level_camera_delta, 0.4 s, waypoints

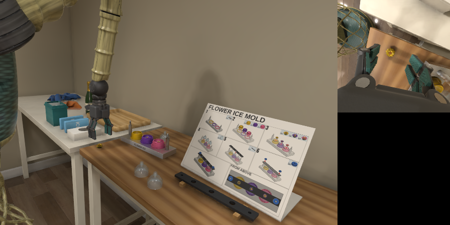R -317 380 1003, 1 100 1, 65 -1 76, 76. Base. Camera 451, 1 25 97, 100 -6 0

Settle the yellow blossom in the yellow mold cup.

R483514500501500501500 B500500500
